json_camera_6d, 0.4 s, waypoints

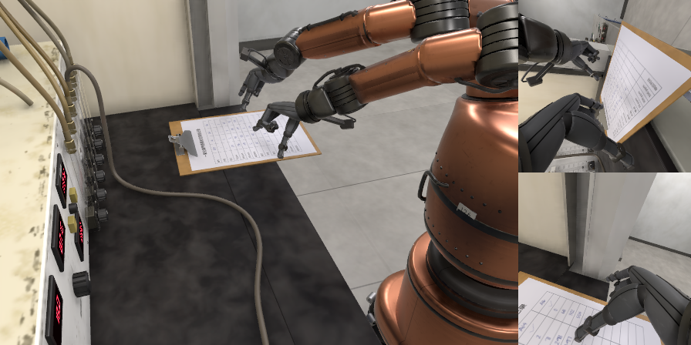R -41 -178 1156, -52 76 40, -8 -50 86, 61, tips 13 -11 103, 12 89 104, 5 37 63, -8 34 56. L 19 -69 1006, -51 77 37, 53 62 -58, 60, tips 13 10 103, 13 -88 104, 5 -37 63, -9 -34 55. Camera 597, 0 -80 -60
{"right": {"position": [-0.041, -0.178, 1.156], "rotation": [-0.853, -0.411, -0.323, -0.083, -0.504, 0.860], "gripper": 0.061, "thumb": [0.013, -0.011, 0.103], "index": [0.012, 0.089, 0.104], "middle": [0.005, 0.037, 0.063], "ring": [-0.008, 0.034, 0.056]}, "left": {"position": [0.019, -0.069, 1.006], "rotation": [0.678, 0.101, 0.728, 0.527, 0.624, -0.577], "gripper": 0.060, "thumb": [0.013, 0.010, 0.103], "index": [0.013, -0.088, 0.104], "middle": [0.005, -0.037, 0.063], "ring": [-0.009, -0.034, 0.055]}}

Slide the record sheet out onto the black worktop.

{"right": {"position": [-0.068, -0.174, 1.127], "rotation": [-0.835, -0.372, -0.405, -0.164, -0.534, 0.829], "gripper": 0.039, "thumb": [0.012, 0.003, 0.105], "index": [0.012, 0.070, 0.106], "middle": [0.006, 0.037, 0.063], "ring": [-0.009, 0.034, 0.056]}, "left": {"position": [0.025, -0.079, 1.015], "rotation": [0.743, 0.003, 0.670, 0.471, 0.709, -0.525], "gripper": 0.037, "thumb": [0.013, -0.003, 0.104], "index": [0.013, -0.068, 0.105], "middle": [0.005, -0.036, 0.063], "ring": [-0.009, -0.034, 0.055]}}
